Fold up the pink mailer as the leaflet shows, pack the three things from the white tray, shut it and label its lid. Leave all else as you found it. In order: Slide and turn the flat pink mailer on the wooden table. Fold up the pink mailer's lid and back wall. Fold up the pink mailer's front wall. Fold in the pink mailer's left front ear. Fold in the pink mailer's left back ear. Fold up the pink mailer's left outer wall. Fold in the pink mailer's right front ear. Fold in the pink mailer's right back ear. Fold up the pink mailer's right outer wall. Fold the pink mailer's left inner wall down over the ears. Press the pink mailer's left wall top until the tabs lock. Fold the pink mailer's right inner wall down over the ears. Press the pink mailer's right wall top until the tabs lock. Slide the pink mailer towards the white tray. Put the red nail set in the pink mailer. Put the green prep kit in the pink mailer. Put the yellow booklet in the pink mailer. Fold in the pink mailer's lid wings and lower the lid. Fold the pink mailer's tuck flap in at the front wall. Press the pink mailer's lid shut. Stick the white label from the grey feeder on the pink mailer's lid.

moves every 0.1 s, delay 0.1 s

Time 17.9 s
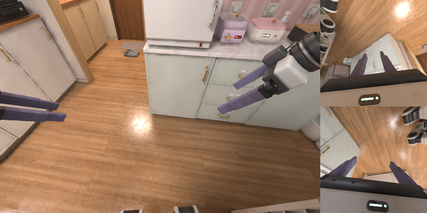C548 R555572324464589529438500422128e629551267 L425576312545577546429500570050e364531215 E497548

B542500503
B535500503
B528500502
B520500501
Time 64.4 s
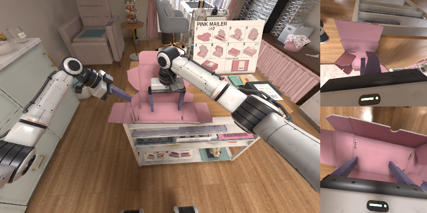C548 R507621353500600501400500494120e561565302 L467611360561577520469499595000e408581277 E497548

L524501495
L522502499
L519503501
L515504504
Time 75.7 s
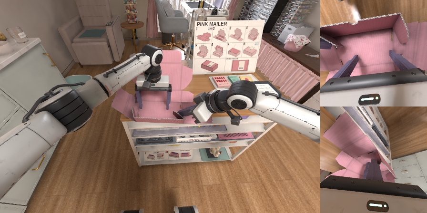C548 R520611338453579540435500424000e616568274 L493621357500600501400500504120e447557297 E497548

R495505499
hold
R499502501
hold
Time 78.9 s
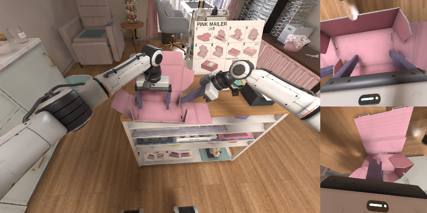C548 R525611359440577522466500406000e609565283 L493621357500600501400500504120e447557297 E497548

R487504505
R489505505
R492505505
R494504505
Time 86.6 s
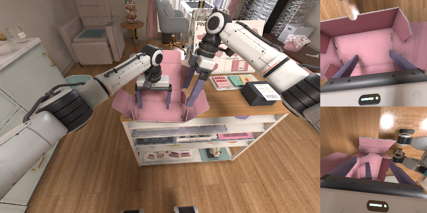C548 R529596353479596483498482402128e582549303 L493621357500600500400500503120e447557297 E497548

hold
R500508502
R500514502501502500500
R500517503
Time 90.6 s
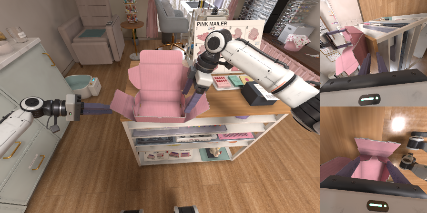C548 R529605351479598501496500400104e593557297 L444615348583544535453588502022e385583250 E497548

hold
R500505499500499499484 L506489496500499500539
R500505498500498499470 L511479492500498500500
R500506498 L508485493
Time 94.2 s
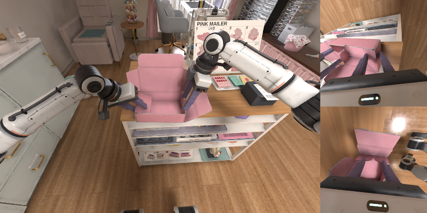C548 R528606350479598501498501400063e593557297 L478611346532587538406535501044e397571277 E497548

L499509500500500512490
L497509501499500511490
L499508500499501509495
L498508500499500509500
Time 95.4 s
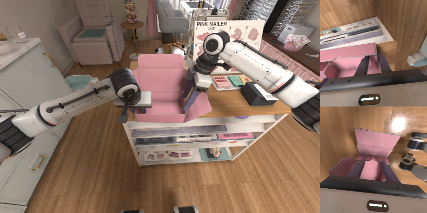C548 R528606350479598501498501400063e593557297 L476617346501592538400500501028e410568287 E497548

L495503500499500500490
L493503500499500500490
L492503500499500500490
hold
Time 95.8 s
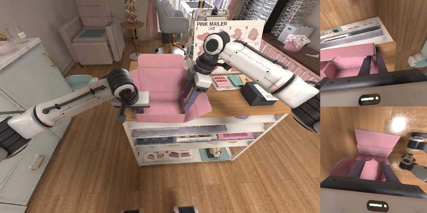C548 R528606350479598501498501400063e593557297 L475617346504593538400503501018e407568285 E497548

L495504500500500502491
L496503501500500502492
L498503501499500501494
L498503501499500501495
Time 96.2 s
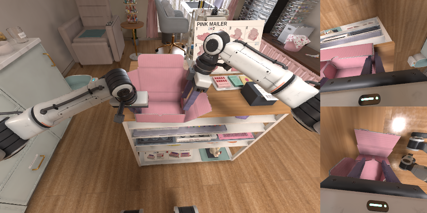C548 R528606350479598501498501400063e593557297 L474617346503593538400503501010e407568285 E497548

L498503500500500501495
L498503500500500501495
hold
hold
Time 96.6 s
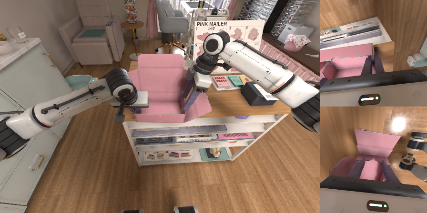C548 R528606350479598501498501400063e593557297 L474617346502592538400501501009e407568285 E497548

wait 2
R500490500 L499503501
R499475500499502500460 L499503501499499501500
R489475499497512502460
R480487497493522504460
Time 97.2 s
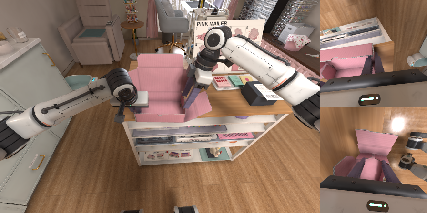C548 R527599350478598501494499400064e592554298 L474617346501592538400500501009e408567286 E497548

R476494499491526506460 L500503500499500500500
R475498500490526506466
R475500502490527506500
R475500503491527506500
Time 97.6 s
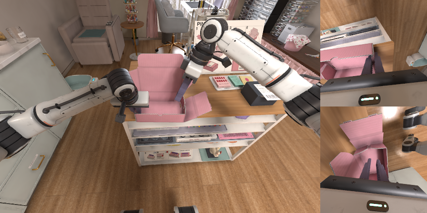C548 R516597349470595497457484411000e586556300 L474617346500592538400500501009e408567286 E497548

R475501503491527506500
R475501503491526506500
R475501504491526506500
R476501504491527506500e493505501
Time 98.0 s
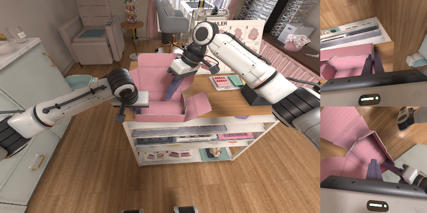C548 R505597351461592499428468439000e581559301 L474617346500592538400500501009e408567286 E497548

R475501504491527506500
R475501504491527506500
R476502505491527506500
R477502506491525506500
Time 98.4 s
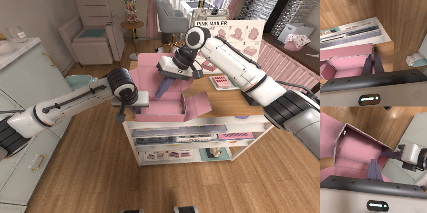C548 R494597352453588504413455478000e577562301 L474617346500592538400500501009e408567286 E497548

R477502506495515504500
R477503506
R478504506500500500500
R479505508
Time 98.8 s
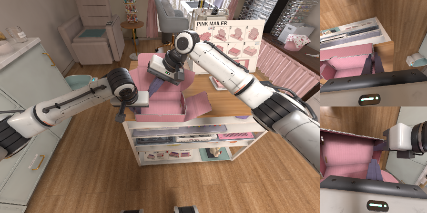C548 R484598355450586507413450498000e569562302 L474617346500592538400500501009e408567286 E497548

R479506509
R480507508
R488511505
R496515502
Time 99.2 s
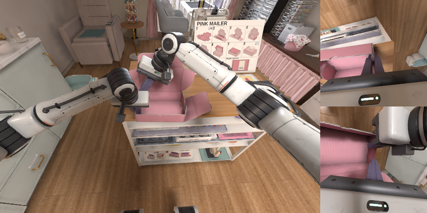C548 R475601358450586507413450497000e561561303 L474617346500592538400500501009e408567286 E497548

R500514500
R500510500
R501513500
R501515500
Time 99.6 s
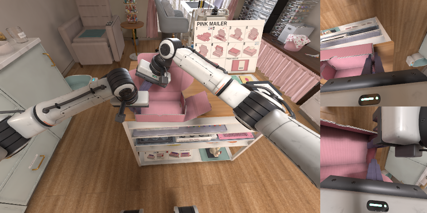C548 R474604359449586508414449497000e561563302 L474617346500592538400500500009e408567286 E497548

R501516500
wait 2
L500503499499500500510
L500503499499500500504
hold
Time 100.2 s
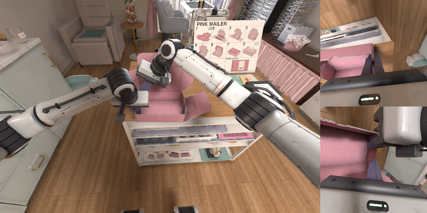C548 R474604359448585507415448497000e561563302 L474617346500592538400500500009e408568286 E497548

L499503499
hold
hold
hold
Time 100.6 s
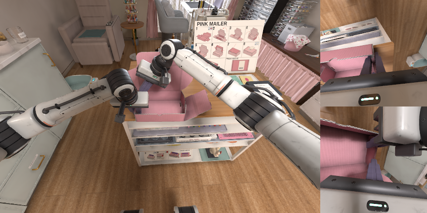C548 R474604359448585507415448497000e561563302 L473617346500593537400500501013e408568286 E497548

hold
L499501502500500500517
L500501502
hold
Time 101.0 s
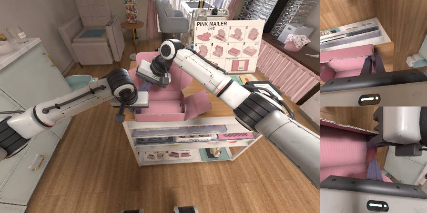C548 R474604359448585507415448497000e561563302 L473617346500593538400500501013e408568286 E497548

L501501501
L501501500
hold
hold
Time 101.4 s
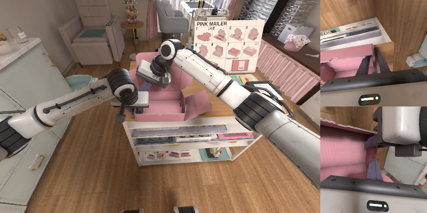C548 R474604359448585507415448497000e561563302 L474617346500593538400500500030e408568286 E497548

L500501501
hold
hold
hold
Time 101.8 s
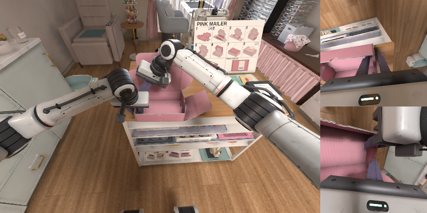C548 R474604359448585507415448497000e561563302 L474617346500593538400500500030e408568286 E497548

hold
hold
hold
hold
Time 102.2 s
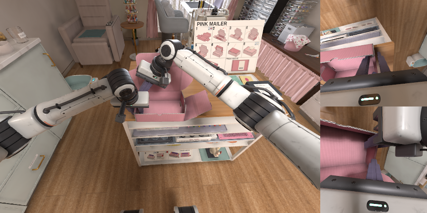C548 R474604359448585507414448497000e561563302 L474617346500593538400500500030e408568286 E497548

hold
R505497499 L500501502500500500478
R511483497499501498526e510490503 L499501502500499500500
R525477491e527493501 L499500501
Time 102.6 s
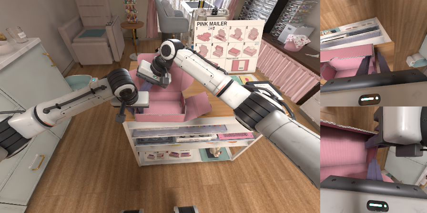C548 R476603358450586507414450498000e563562302 L474618346500593538400500500030e408567285 E497548

R541484483 L500500501
R548489480501501502500
R548491480502501504500
R549492484502502507500
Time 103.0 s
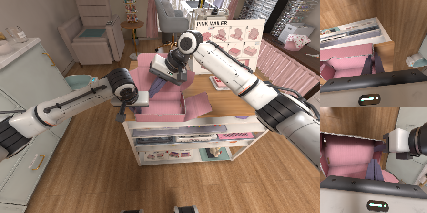C548 R493596351448585509415448498023e585565297 L474618346500593538400500500009e408568286 E497548

R550494489503504510500
R551496493503505511500
R551497496503504511500
R551498497503504510500
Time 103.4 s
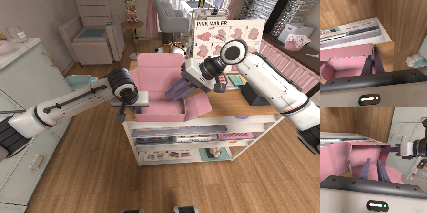C548 R516593347437576517423436500026e607571281 L474618346500593538400500500009e408568286 E497548

R551499498504504510500
R551500499504504511500
R551502499503505511500e530494457
R551506500504505510500e525492460
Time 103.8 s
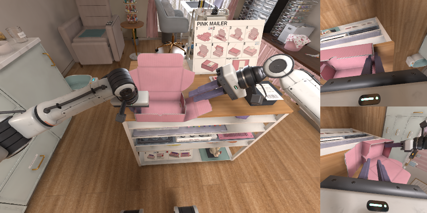C548 R539593346427563526435424501026e623570262 L474618346500593538400500500009e408568286 E497548

R550509502504505510500
R548513502504505511500
R543519501504504510500
R526533501502503507500
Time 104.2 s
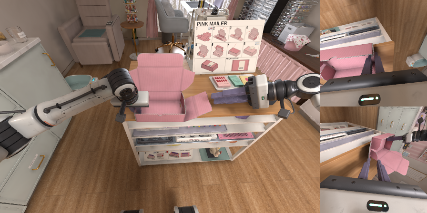C548 R561597346420548536448414500026e628570248 L474618346500593538400500500009e408568286 E497548

R507544501501502504500
R491534501
R481518500
R478510500
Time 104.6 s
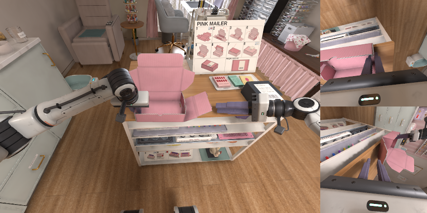C548 R562612347418543538453411500026e624578246 L474618346500593538400500500009e408568286 E497548

R480509500
R487505500
hold
hold
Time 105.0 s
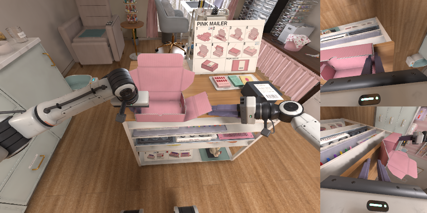C548 R555615347418543538453412500026e622580247 L474618346500593538400500500009e408568286 E497548

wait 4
R500499500
hold
R500500500
hold
